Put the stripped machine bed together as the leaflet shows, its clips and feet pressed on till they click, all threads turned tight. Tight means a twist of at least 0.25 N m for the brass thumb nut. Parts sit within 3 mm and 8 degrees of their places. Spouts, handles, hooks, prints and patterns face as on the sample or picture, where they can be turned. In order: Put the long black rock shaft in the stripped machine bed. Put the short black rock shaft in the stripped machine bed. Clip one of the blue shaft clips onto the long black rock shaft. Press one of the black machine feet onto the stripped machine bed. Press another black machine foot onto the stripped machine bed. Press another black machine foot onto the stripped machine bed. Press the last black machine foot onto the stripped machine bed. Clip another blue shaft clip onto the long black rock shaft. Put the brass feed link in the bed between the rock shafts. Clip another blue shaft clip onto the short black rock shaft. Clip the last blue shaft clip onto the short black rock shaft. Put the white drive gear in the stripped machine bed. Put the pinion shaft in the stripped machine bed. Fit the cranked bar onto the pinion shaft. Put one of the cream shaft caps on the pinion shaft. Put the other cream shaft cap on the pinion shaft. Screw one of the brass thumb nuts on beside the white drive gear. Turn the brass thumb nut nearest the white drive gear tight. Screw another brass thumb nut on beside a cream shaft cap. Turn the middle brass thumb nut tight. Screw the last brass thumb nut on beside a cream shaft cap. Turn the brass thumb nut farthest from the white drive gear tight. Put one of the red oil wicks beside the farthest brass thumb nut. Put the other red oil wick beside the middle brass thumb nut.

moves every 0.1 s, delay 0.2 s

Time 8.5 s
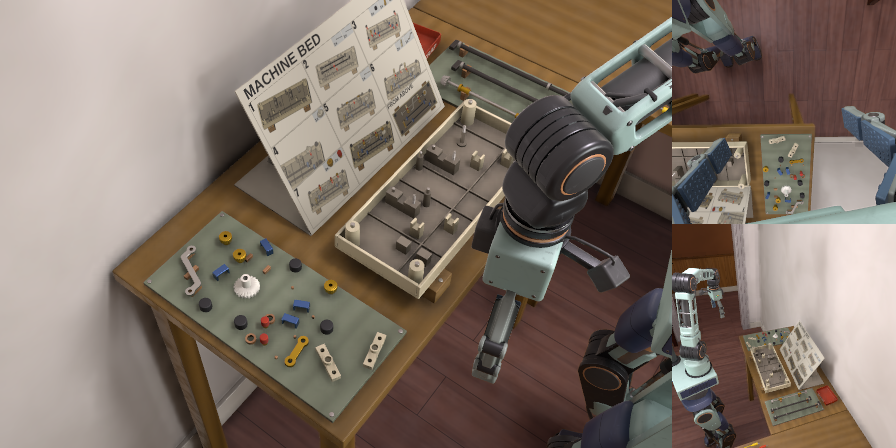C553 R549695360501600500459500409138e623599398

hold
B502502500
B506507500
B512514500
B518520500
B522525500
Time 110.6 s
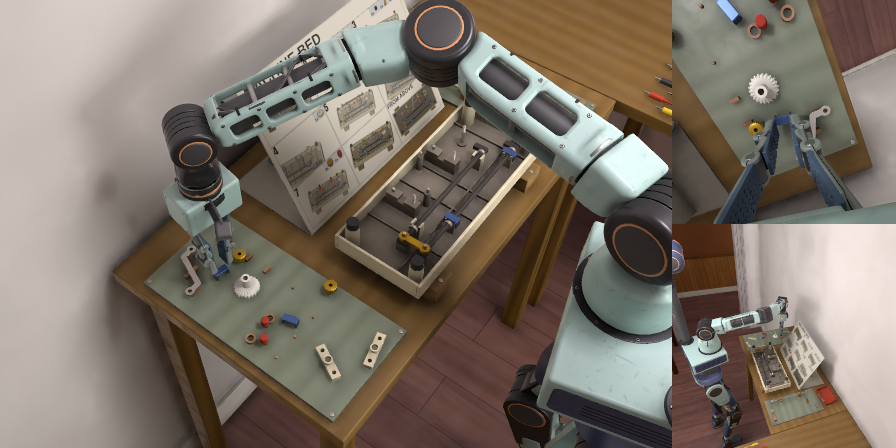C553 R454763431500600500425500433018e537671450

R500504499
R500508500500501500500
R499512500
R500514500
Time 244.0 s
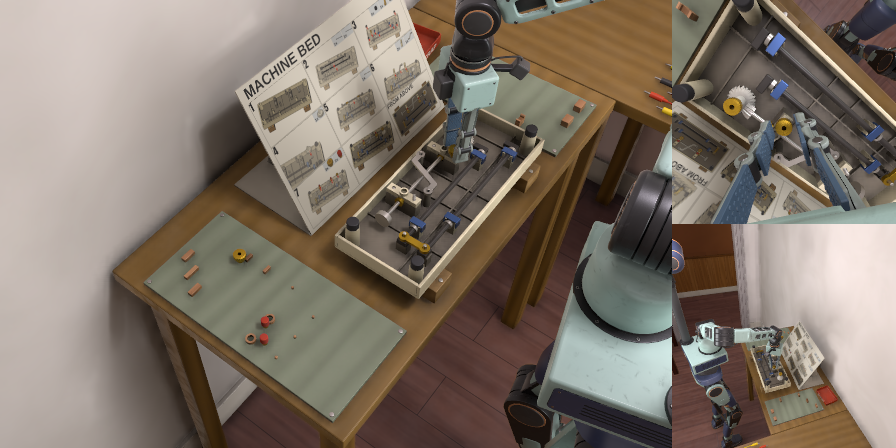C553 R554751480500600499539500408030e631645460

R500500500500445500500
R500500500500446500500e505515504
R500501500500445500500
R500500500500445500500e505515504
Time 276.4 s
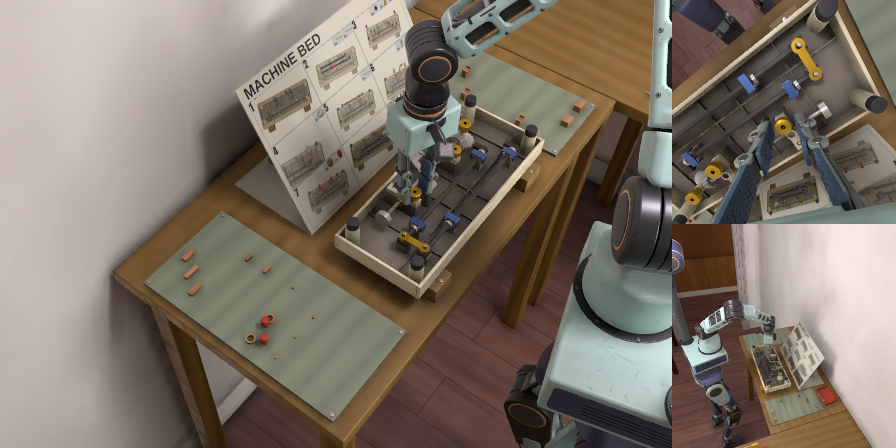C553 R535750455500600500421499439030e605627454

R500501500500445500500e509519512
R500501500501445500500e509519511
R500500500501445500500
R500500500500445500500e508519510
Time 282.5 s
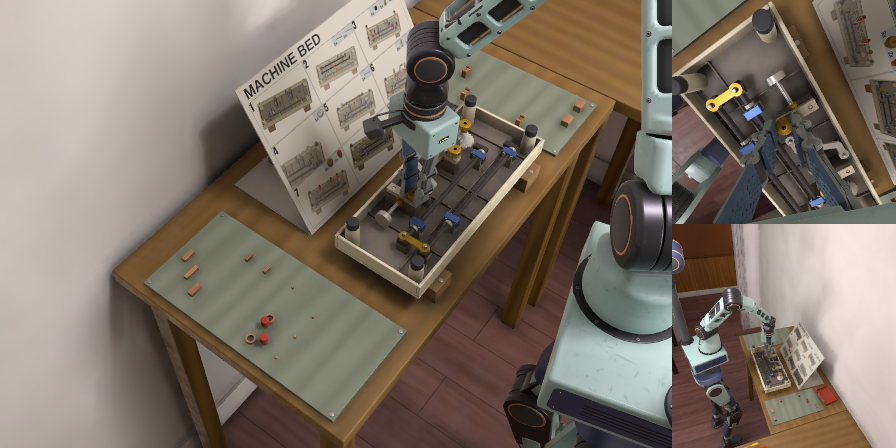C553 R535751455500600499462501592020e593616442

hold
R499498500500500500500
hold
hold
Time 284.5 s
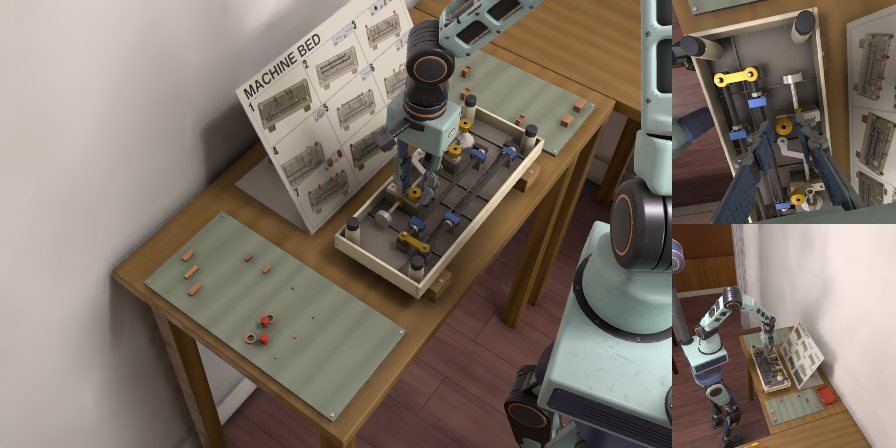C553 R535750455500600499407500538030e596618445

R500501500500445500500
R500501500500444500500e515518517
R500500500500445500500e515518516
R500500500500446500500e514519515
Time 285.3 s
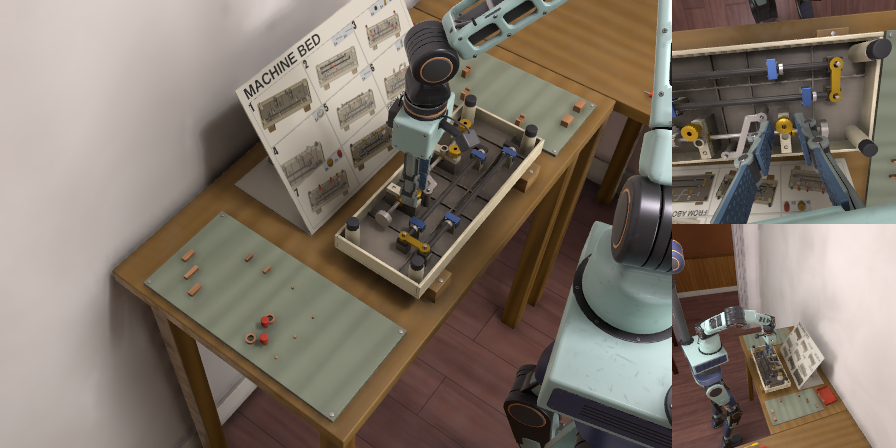C553 R535750455500600500472500404030e609633459

R500500500500444500500
R500501500500445500500e510519510
R500501500500445500500
R500500500500444500500e507519509
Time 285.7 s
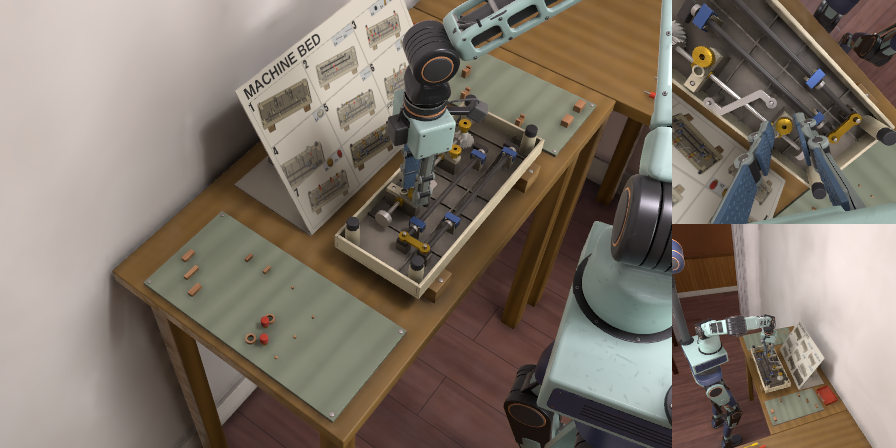C553 R535750455500600500552500414030e613642464

R500500500500445500500
R500501500500445500500e505517507
R500500500501445500500e504516506
R500500499501446500500e504516506
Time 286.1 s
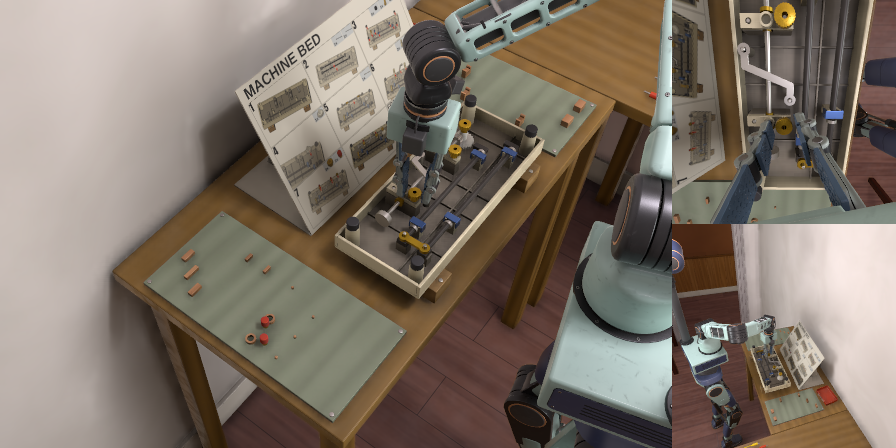C553 R535750455500600499598500482030e616649467

R500500500500444500500
R500500500500444499500e502514505
R500500500500446500500
R500501500500445500500e503514504
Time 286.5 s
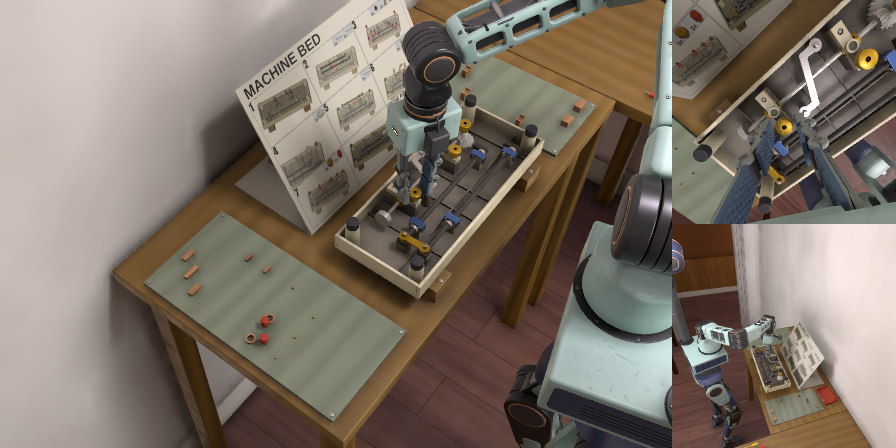C553 R535750455500600500585500552030e618654469

R501501500500445500500e504521506
R500500500500444500500e503523506
R500500500500457500500
R500500500500480500500
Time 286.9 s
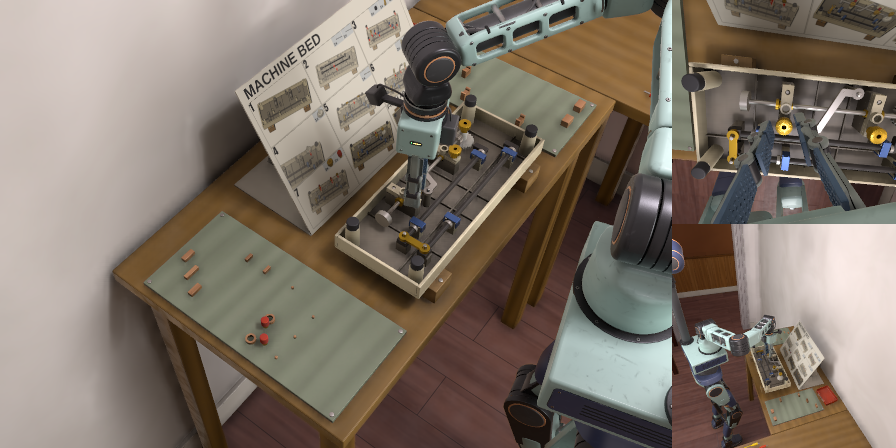C553 R535750455500600499518501598030e619662471

R500500500
hold
hold
R500500500500501500470
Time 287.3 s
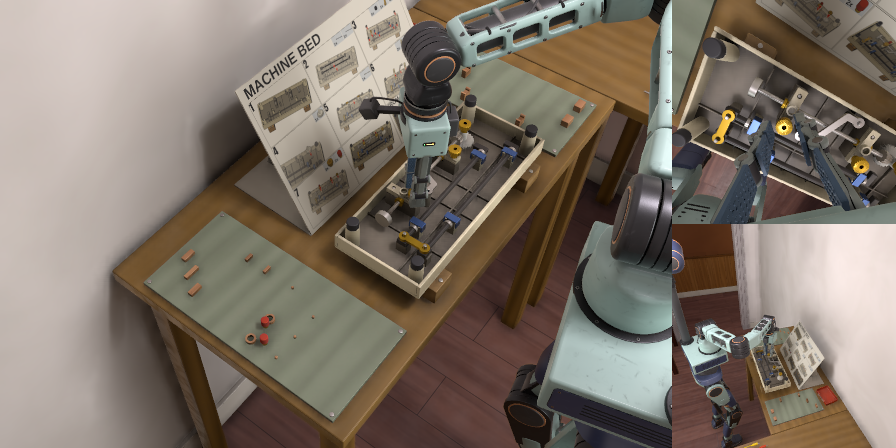C553 R535750455500600499490501599030e620665472

hold
hold
hold
hold
hold
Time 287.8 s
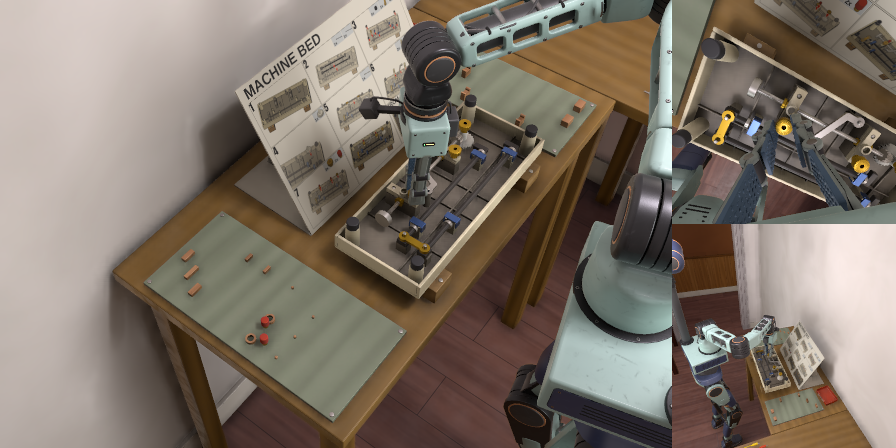C553 R535750455500600499490501600021e620665472

hold
hold
R500500500500512500500e499500500
R500500500500534500500
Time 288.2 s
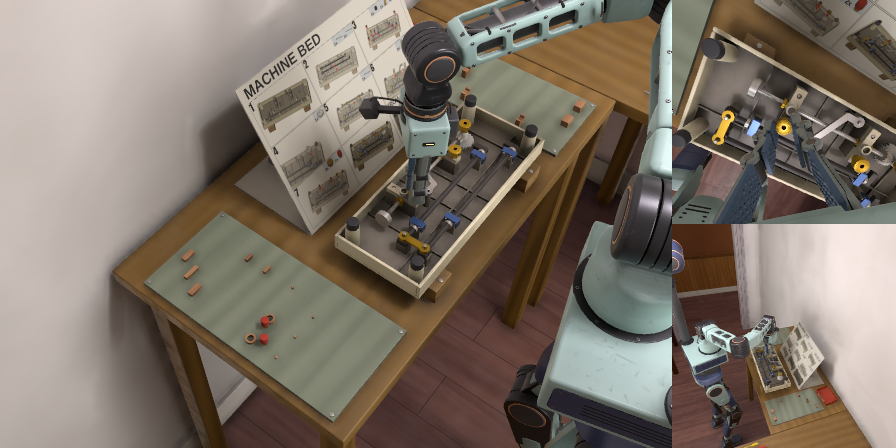C553 R535751455500600499490500600020e620665472

R500500500500550500500e499491498
R500500500500555500500
R500500500500555500500e497488497
R500500500500555500500
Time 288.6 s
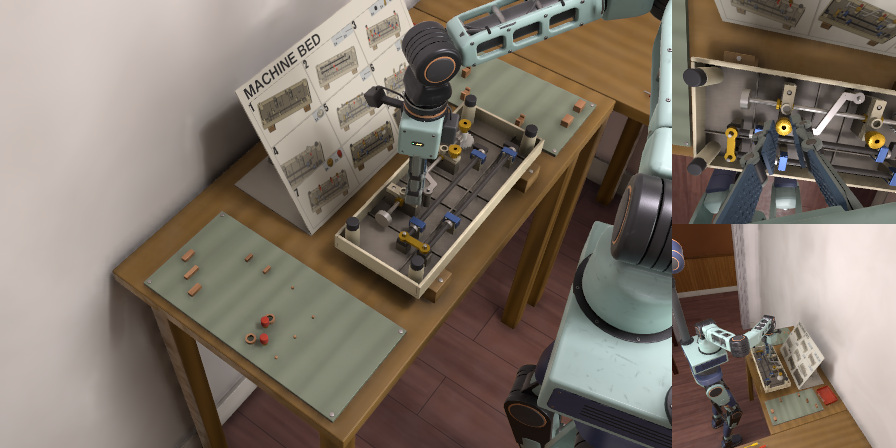C553 R535751455500600500534500594020e619663471

R500500500500555500500e497488496
R500499500500555500500
R500499500500556500500e496487496
R500499500500555500500
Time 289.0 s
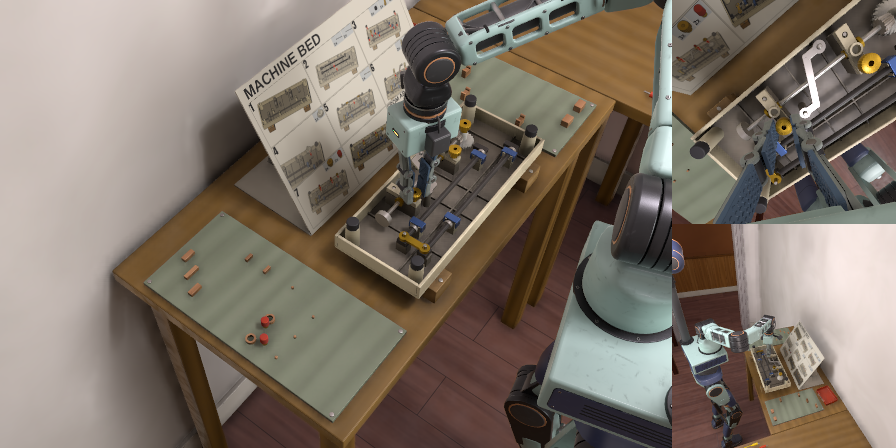C553 R535751455500600500596500528020e618655469

R500499500500556500500e495485495
R500499500500555500500
R500499500500554500500e495485493
R500499500500555500500
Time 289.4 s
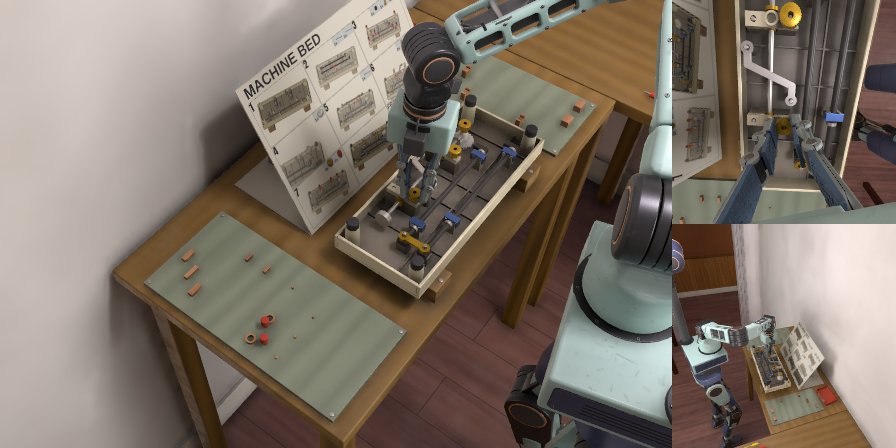C553 R535751455500600500590500456020e616651468

R500499500500555500500e494483492
R500499500500555500500
R500499500500555500500e493483492
R500499500500555500500
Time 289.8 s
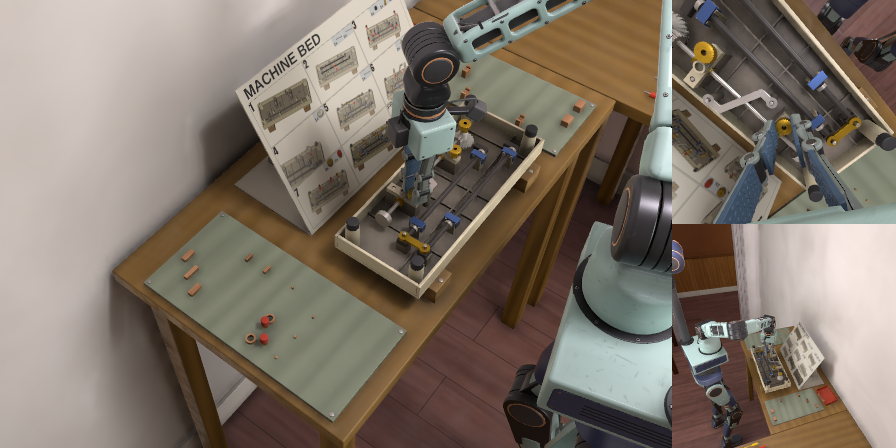C553 R535751455500600500518500402020e613641463

R500499500500556500500e492482490
R500499500500555500500
R500499500500555500500e490481487
R500499500500554500500e490482487
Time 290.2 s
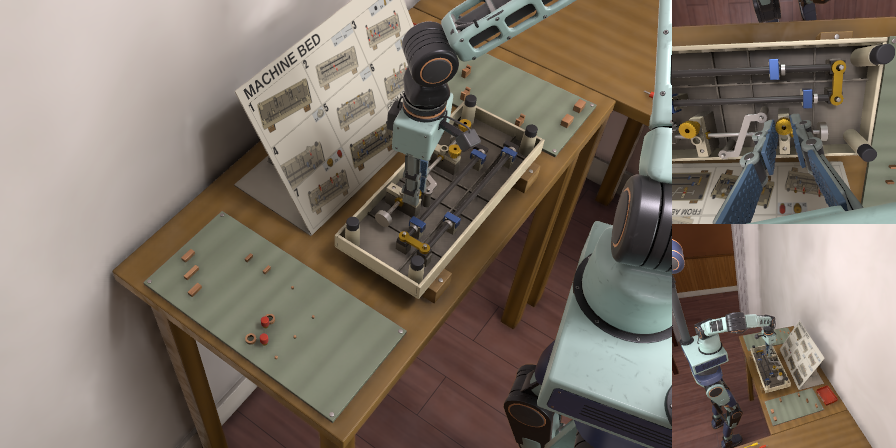C553 R535751455500600500448500415020e610636460

R500499500500555500500e488482486
R500498500500555500500e487481485
R500498500500555500500e486482485
R500498500501554500500e486483484
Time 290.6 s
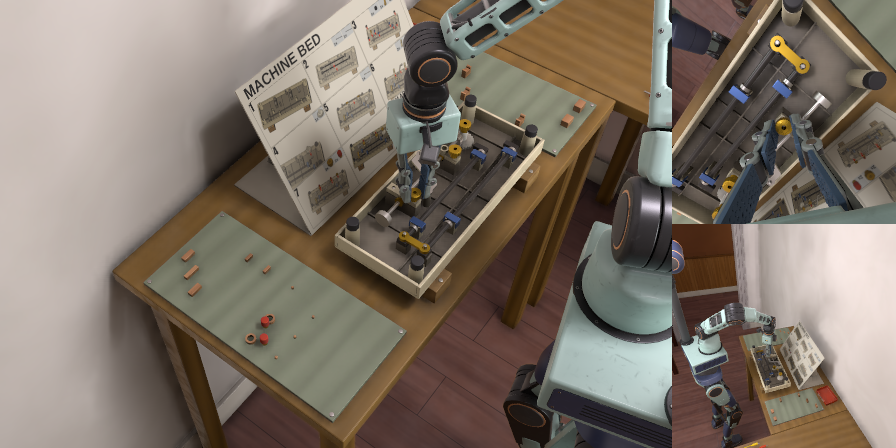C553 R535751455500600499400500493020e603626453

R499498500501556500500
R499498500500555500500e485484483
R499498500500555500500
R499498499500554500500
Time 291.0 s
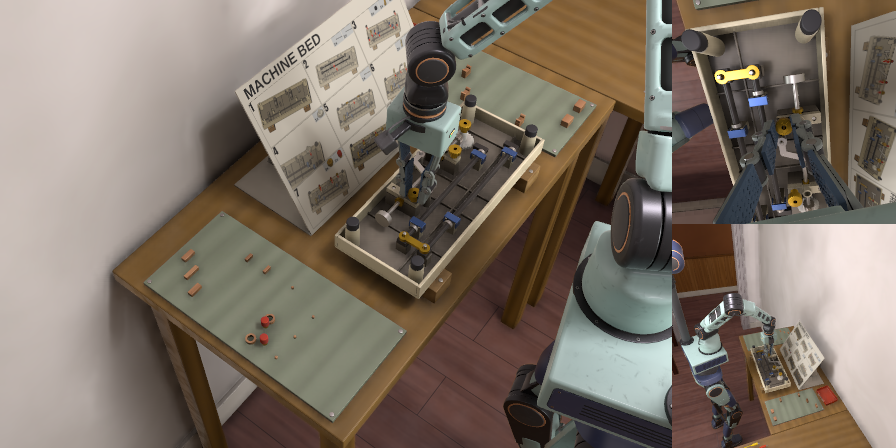C553 R535751455500600499420501560020e598621448

R499498500501543500500e479485477
R499498500501523500500
hold
hold
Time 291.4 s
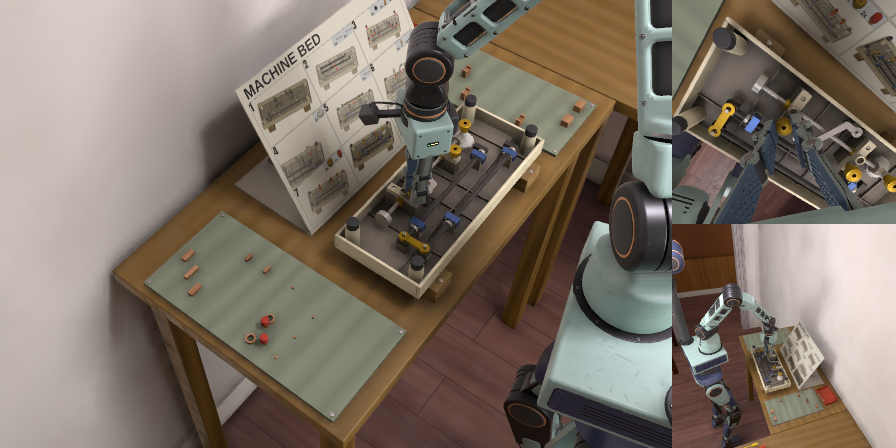C553 R535751455500600500486500599020e589614439

hold
hold
R500497500
R500496501
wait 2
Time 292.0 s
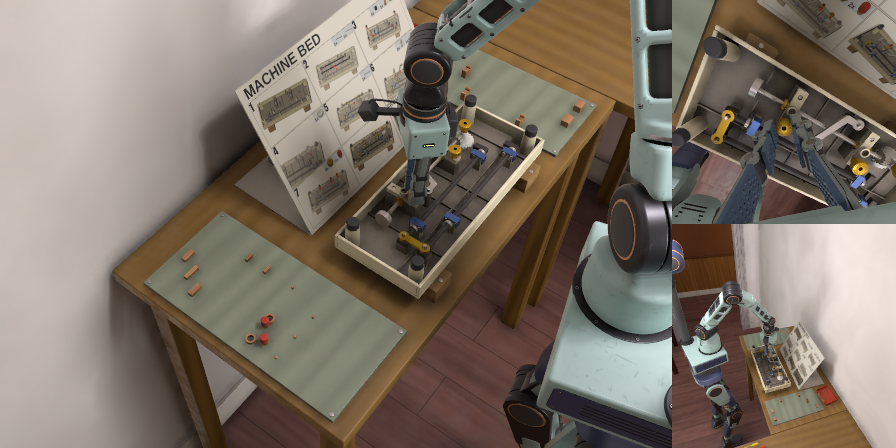C553 R535751455500600500488500599020e589614439

R500496501500501500510
hold
hold
hold
R501501499500491500500e497498498
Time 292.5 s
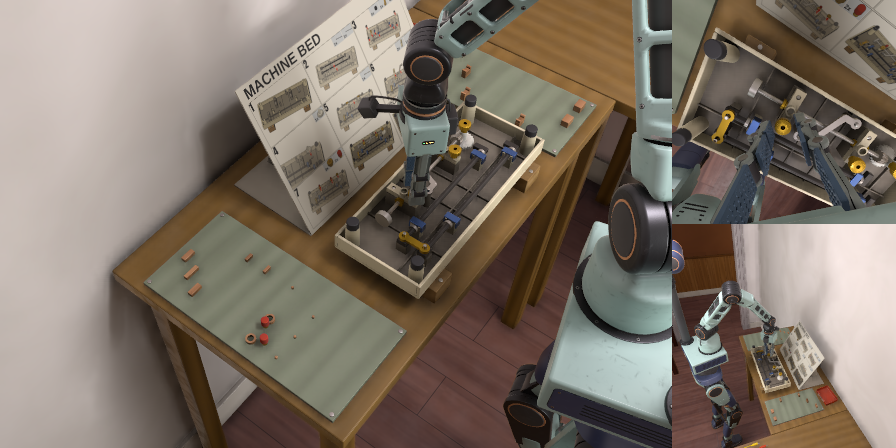C553 R535750456500600500489500599030e589613438

R501501499500476500500
R500501499500465500500
R501501500500462500500
R500500500500462500500
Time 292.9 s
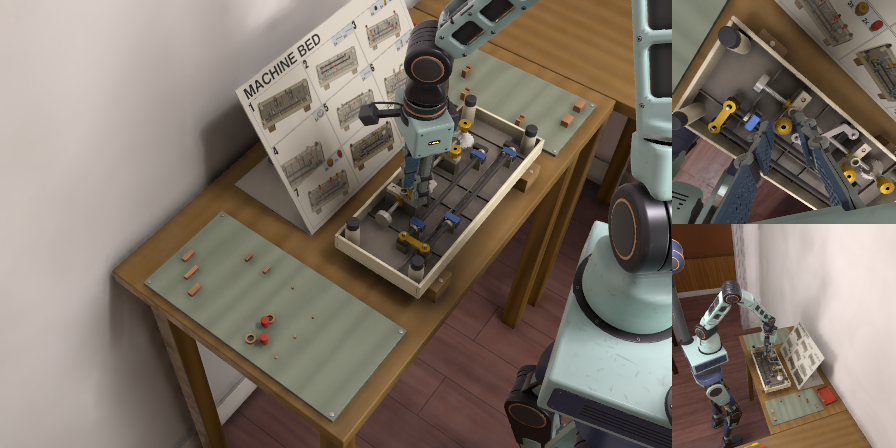C553 R535750455500600500458500591030e590614439

R500500500500462500500
R500501500500470500500e509508510
R500501501500485500500
R500500500
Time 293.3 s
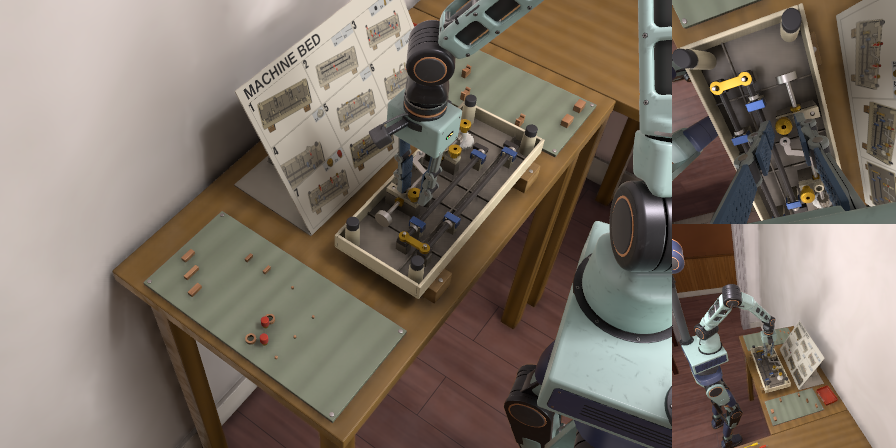C553 R535750455500600500420500560030e593615442

hold
hold
hold
hold
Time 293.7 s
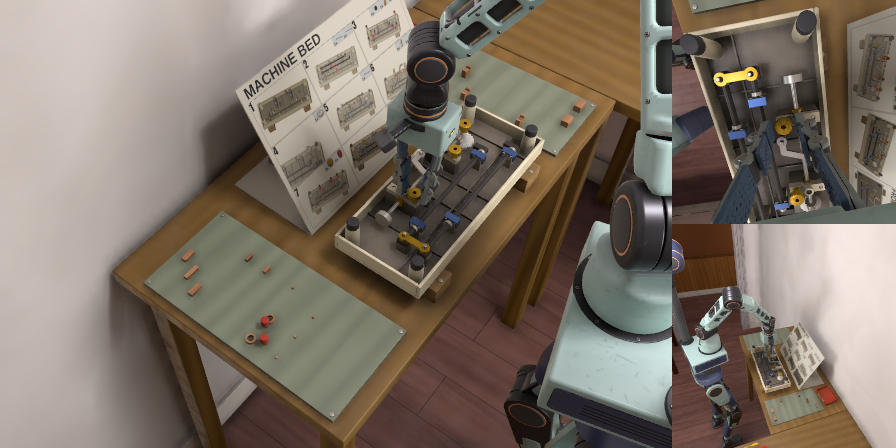C553 R535750455500600500416500555030e594617443

R500502500
hold
hold
hold
R500500500500500500469
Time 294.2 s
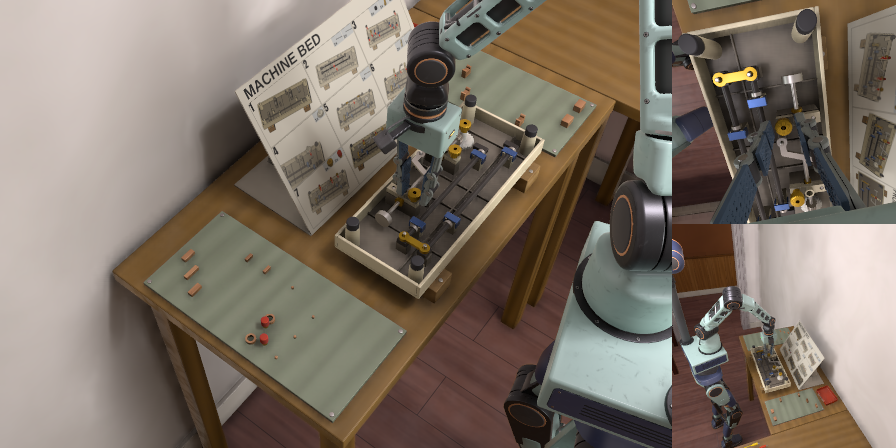C553 R535751455500600500416500555030e594617444

hold
hold
hold
hold
hold
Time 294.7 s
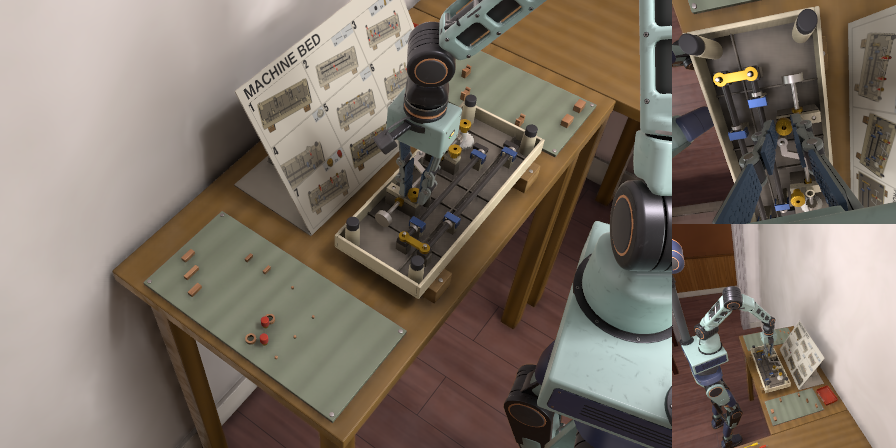C553 R535751455500600500416500555021e594617444

R500499500500503500500
R500499500500516500500
R500499500500531500500e491494491
R500499500500539500500
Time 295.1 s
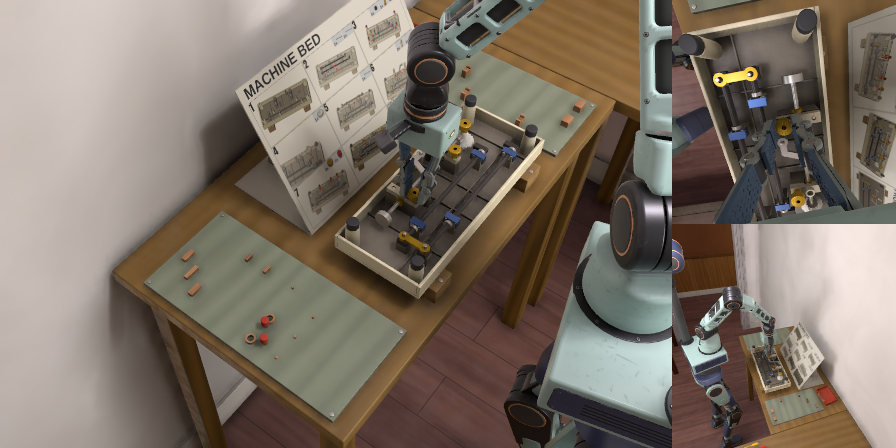C553 R535751455500600500418500558020e593616443

R500499501500540500500
R500499500500541500500e490494489
R499499500500538500500
R500499500500524500500
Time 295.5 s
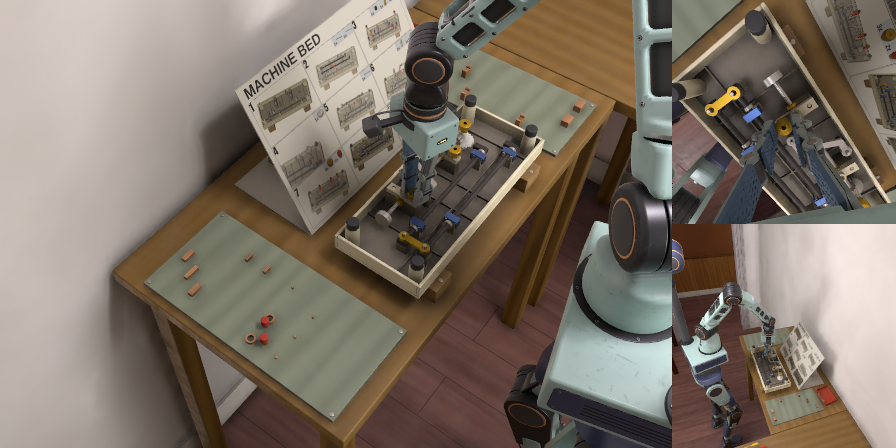C553 R535751455500600499461501592020e589614438

hold
hold
hold
hold
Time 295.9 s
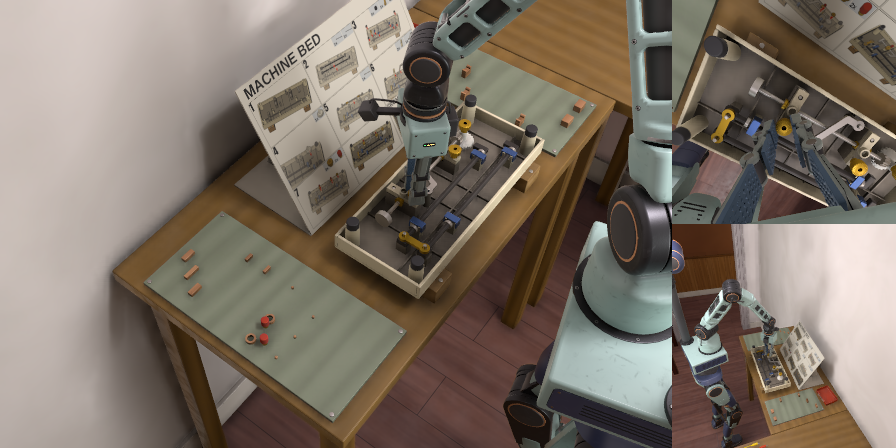C553 R535751455500600499487501599020e587613437

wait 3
R500498500500502500510
R500498500500501500509
hold
hold
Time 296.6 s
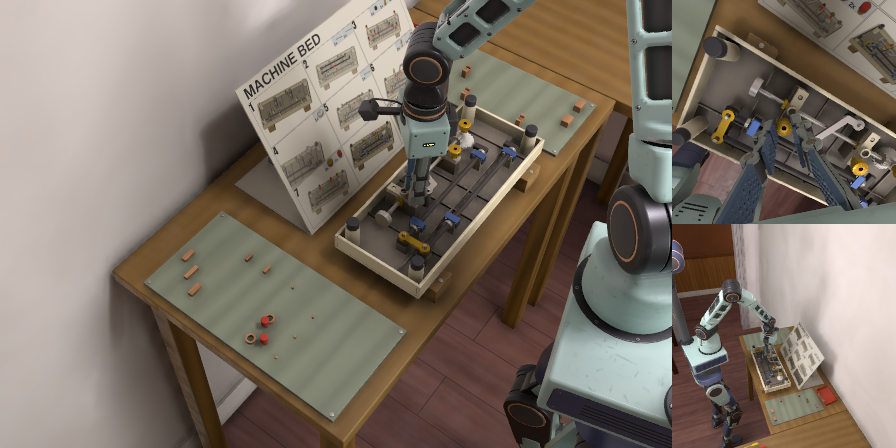C553 R535751455500600499488501599022e587613437

R500498500
R500492500
R495485496500496500500
R486480488500490500500
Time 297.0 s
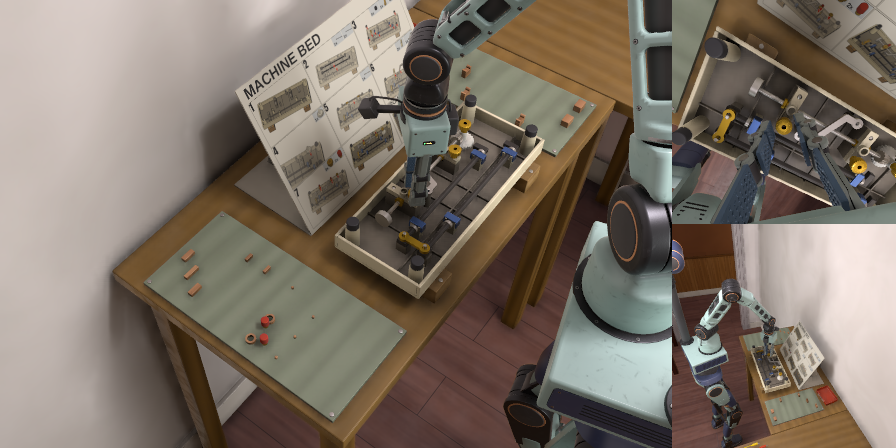C553 R535750455500600499488501599029e587612436

R477483481500485500500
R469490476500483500500
R465497474500483500500
R465501473500483500500
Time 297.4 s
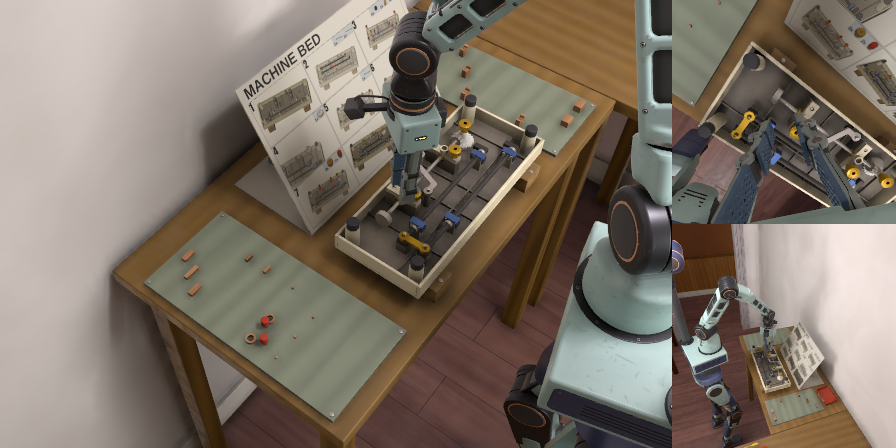C553 R526742448500600500469500595029e585610431

R465503472500482500500e477510508
R464505472500482500500e476512510
R464507472500482501500e474514508
R466508473500483501500e473514506
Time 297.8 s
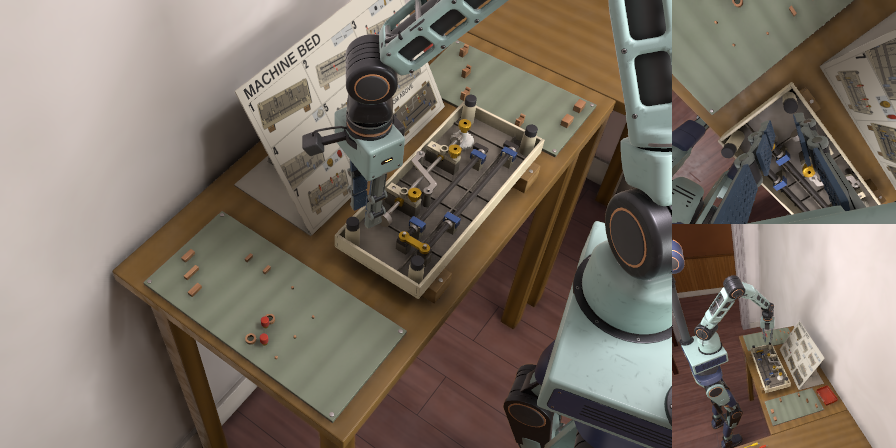C553 R510743436501600500445500583029e575614434

R466508473500483500500
R466509474500483500500
R465511473499482501500
R467513474499482501500e470522502
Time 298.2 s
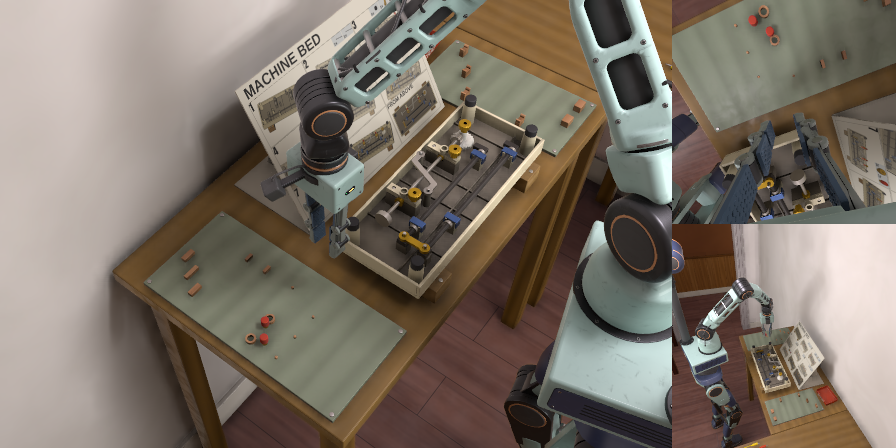C553 R495747424501600500425500566029e561621436

R467515474500482501500e469524501
R468517475500483501500e469525499
R472519478500484501500e471524497
R480521484500487501500e477521497
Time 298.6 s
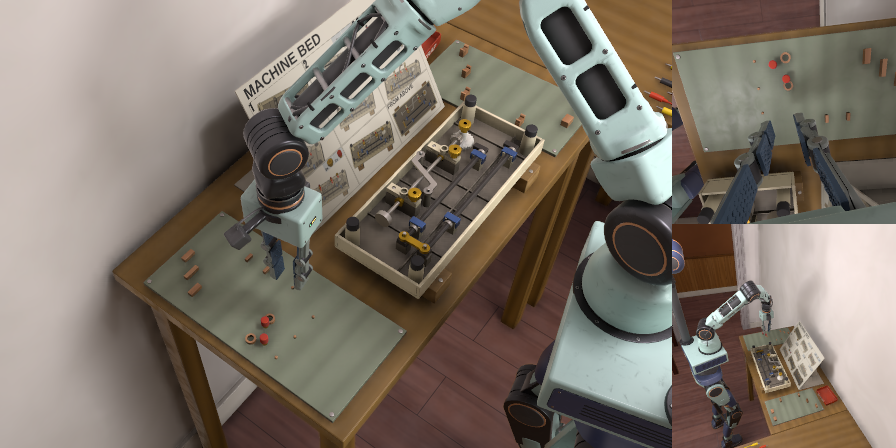C553 R482752414500600500411500546029e551629436

R487518490500490501500e484517499
R494513496500494501500
R498508499500497501500
hold
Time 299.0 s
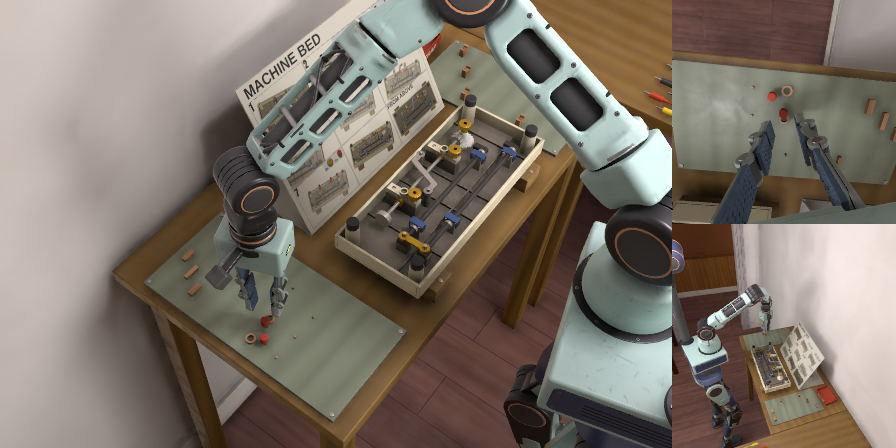C553 R474761407500600500404500528029e539639435

R500500500500500500500
R501500500
hold
R500503500
R500507500
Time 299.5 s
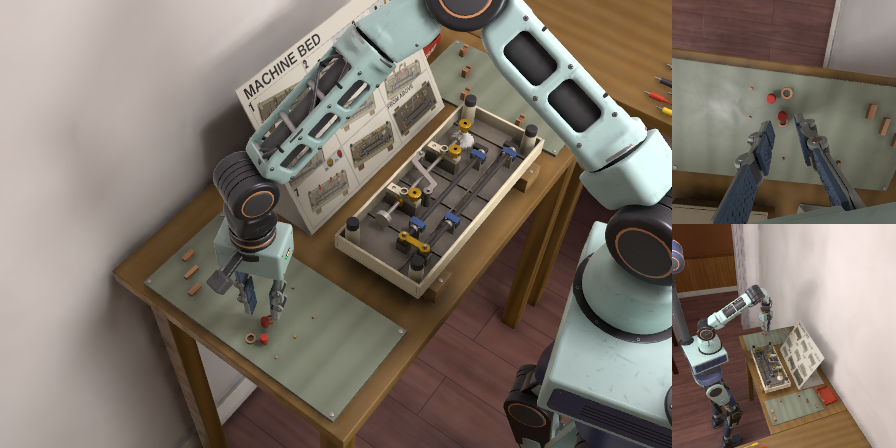C553 R474762407500600500404500527029e539640435

R500512500
R500515500
R500514501
R500509501
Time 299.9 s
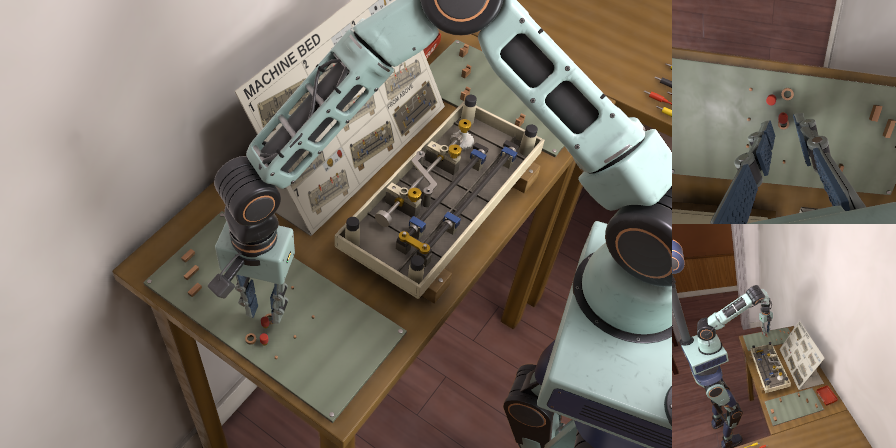C553 R474766407500600500404500527029e537642435

R500505499
hold
hold
hold
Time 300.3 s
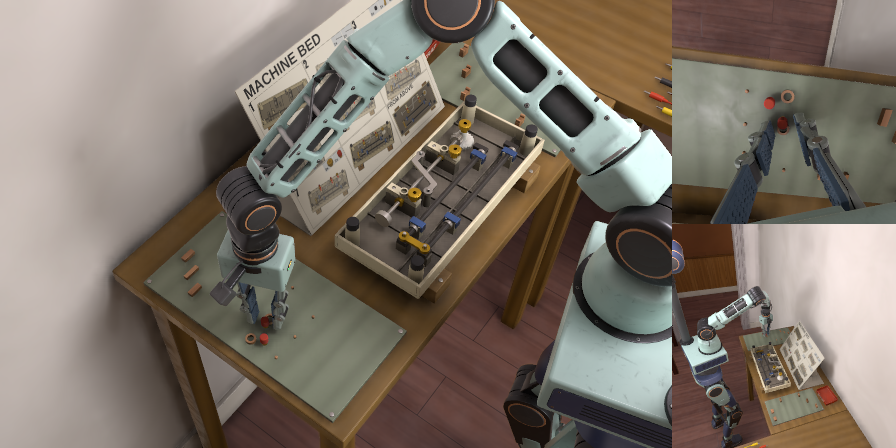C553 R474769407500600500404500527029e536643435

R500500501500500500470
hold
hold
hold
hold
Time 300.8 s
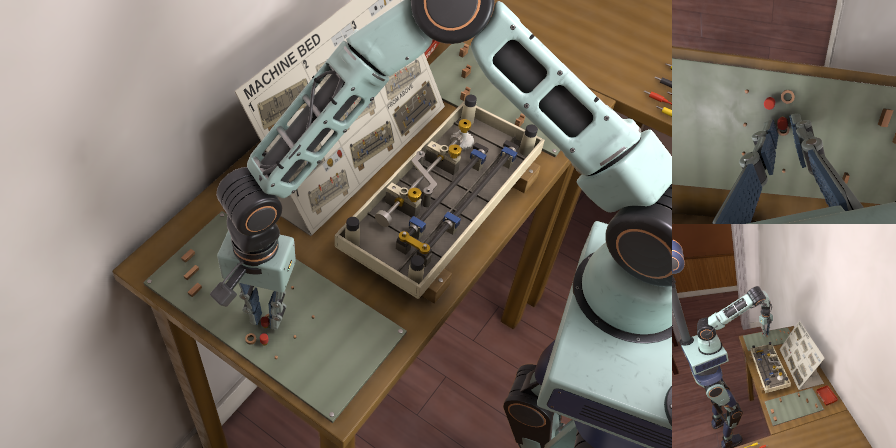C553 R474770407500600500404500527012e536643435

hold
hold
hold
R500496500500499500500
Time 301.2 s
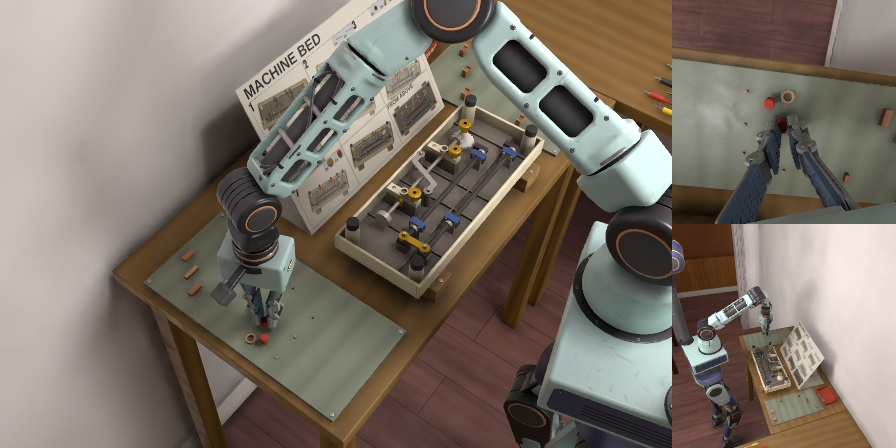C553 R474770407500600500404500527011e536643435

R500490500
R503480502500495500500e511490505
R509469507500489500500e520484509
R517464516500484500500e529479512
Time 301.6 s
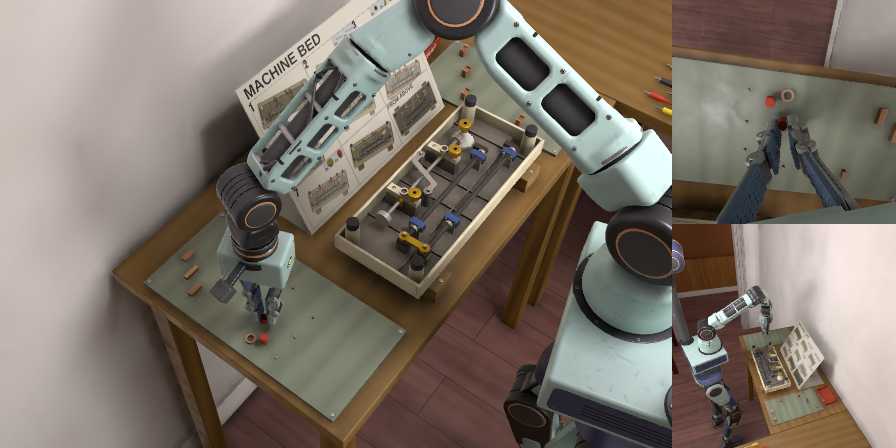C553 R475765408500600500403500524011e538641436

R525467523500482499500e535480515
R530473528500481499500e538482517
R532478530500481499500e540485517
R534482531500481499500
